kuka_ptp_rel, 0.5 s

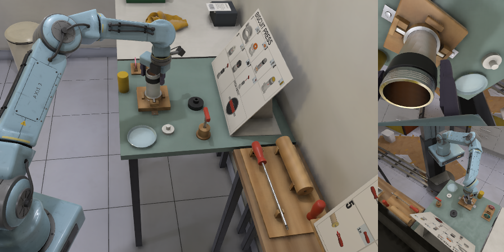R joints -9 61 -53 70 24 82 131, 676 -171 913, 1 -1 -100, -31 -95 1, 72. Torso joints 505. Base. Camera -205 -443 1690, 67 11 -74, 26 -96 8

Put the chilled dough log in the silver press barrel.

PTP_REL {A1 0.17, A2 -3.81, A3 -0.50, A4 -3.23, A5 -5.91, A6 6.26, A7 -2.06}
GRIP(71.4)
